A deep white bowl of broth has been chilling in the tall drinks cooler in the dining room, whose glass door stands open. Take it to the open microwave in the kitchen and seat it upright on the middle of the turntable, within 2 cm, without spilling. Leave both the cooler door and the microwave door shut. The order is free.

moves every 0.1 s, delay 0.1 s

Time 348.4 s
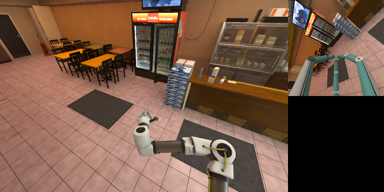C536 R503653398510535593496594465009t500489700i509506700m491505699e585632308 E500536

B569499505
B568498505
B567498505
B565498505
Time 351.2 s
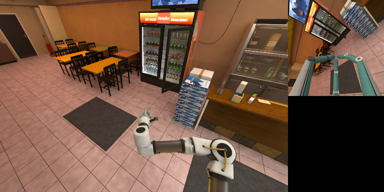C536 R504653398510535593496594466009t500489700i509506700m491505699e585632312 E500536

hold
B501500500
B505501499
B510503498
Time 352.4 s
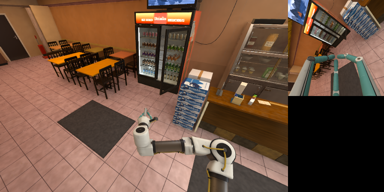C536 R503653398510535593496594466009t500489700i509506700m491505699e585632311 E500536

B556517488
B559518487
B562519486
B565520486
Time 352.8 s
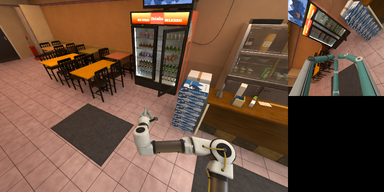C536 R503653398510535593496594465009t500489700i509506700m491505699e585632310 E500536

B567520485
B569520485
B570521484
B571521484
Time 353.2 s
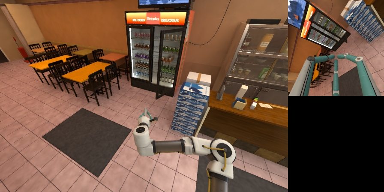C536 R503653398510535593496594466009t500489700i509506700m491505699e586632309 E500536

B571521484
B571521485
B570521485
B568520485
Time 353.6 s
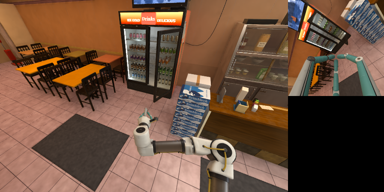C536 R504653398510535593496594465009t500489700i509506700m491505699e586632309 E500536

B567520485
B565520486
B562519486
B558518487
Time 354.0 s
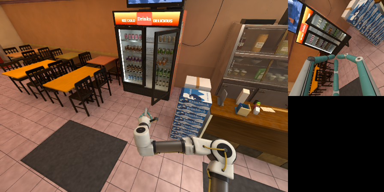C537 R504653398510535593496594465009t500489700i509506700m491505699e586632309 E500536

B555516488
B552515489
B548514489
B542513490
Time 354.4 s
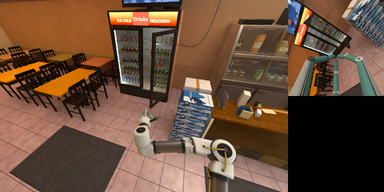C537 R504653398510535593496594465009t500489700i509506700m491505699e586632310 E500536

B537512492
B532510493
B527508494
B522507495
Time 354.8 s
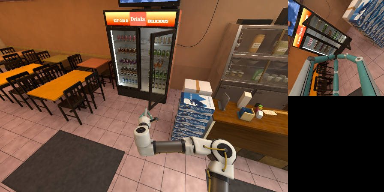C537 R504653397510535593496594465009t500489700i509506700m491505699e586632310 E500536

B516505496
B510503498
hold
B503501499
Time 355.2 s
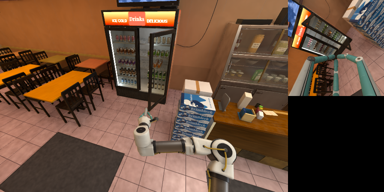C537 R504653397510535593496594465009t500489700i509506700m491505699e586632311 E500536

B507502498
B514505497
B520507495
B526509494
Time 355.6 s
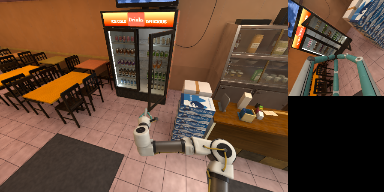C536 R503653398510535593496594466009t500489700i509506700m491505699e584632312 E500536

B532510493
B537512491
B542513490
B547514489
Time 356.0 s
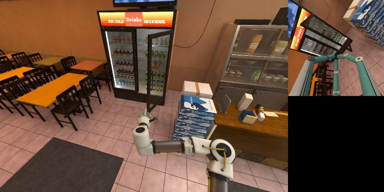C536 R503653398510535593496594466009t500489700i509506700m491505699e584632311 E500536

B551515488
B555517487
B559518486
B562519486
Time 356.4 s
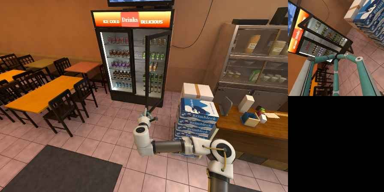C536 R503653398510535593496594466009t500489700i509506700m491505699e585632310 E500536

B565520485
B567521484
B569521484
B570522484
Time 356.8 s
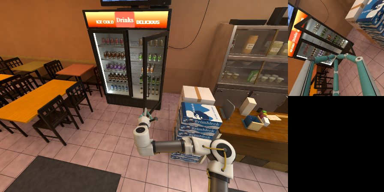C536 R503653398510535593496594465009t500489700i509506700m491505699e585632309 E500536

B570522484
B570522483
B570521483
B570521484
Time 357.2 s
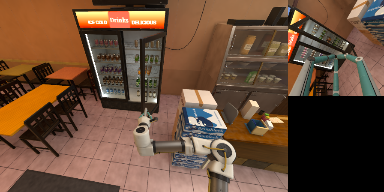C536 R504653398510535593496594466009t500489700i509506700m491505699e586632309 E500536

B568521485
B566520485
B563519485
B560519486
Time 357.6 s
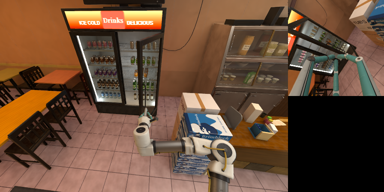C536 R504653398510535593496594465009t500489700i509506700m491505699e586632309 E500536

B557518487
B553516487
B549515488
B544514490
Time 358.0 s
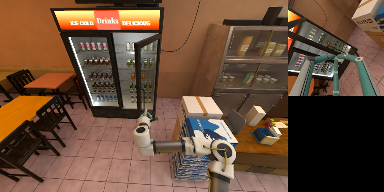C537 R504653397510535593496594465009t500489700i509506700m491505699e586632309 E500536

B539513491
B534511492
B529509493
B523507495
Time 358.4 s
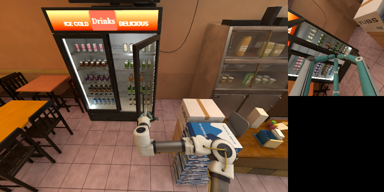C537 R504653398510535593496594465009t500489700i509506700m491505699e586632310 E500536

B517505496
B511503497
hold
hold
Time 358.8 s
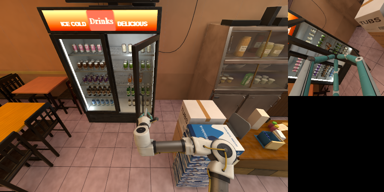C537 R504653397510535593496594465009t500489700i509506700m491505699e586632311 E500536

hold
hold
hold
hold
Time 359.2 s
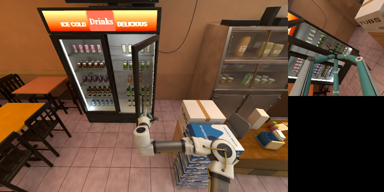C536 R504653398510535593496594465009t500489700i509506700m491505699e585632312 E500536

hold
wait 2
R505497496499500501500e509507497
R514495492498499503500e521507491
R531492485497498507500
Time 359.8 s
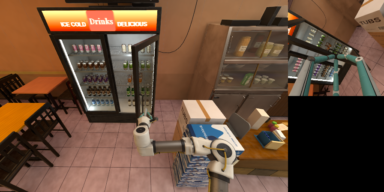C536 R504652397510535593496594465009t500489700i509506700m491505699e585632312 E500536

R546488479495497511500
R558486473494497513500
R564485471493496515500
R566484470492496515500
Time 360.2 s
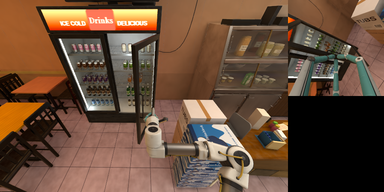C536 R516648391504540592488591461009t500489700i509506700m491505699e601634303 E500536

R567484470492496515500
R567483469492496515500e561521435
R567484469492496515500e555522432
R567484469492495516500
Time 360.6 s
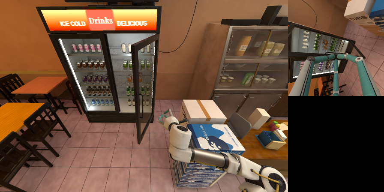C536 R537644382493548588475584452009t500489700i509506700m491505699e621640286 E500536

R567484470492495516500
R567484470492496516500
R567484470492496515500
R567485470492496515500
